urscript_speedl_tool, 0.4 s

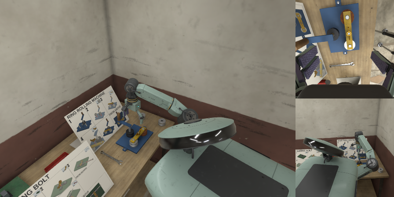R -87 796 923, 0 100 0, 78 0 -62, 120. Base. Camera 1843, 0 57 82, 100 0 0

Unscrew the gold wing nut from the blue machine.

speedl(in_tool([0.034, 0.025, 0.099, 0.00, 0.00, -0.19]), a=5)
rq_move(85)
set_base([0.001, 0.001, 0.000])
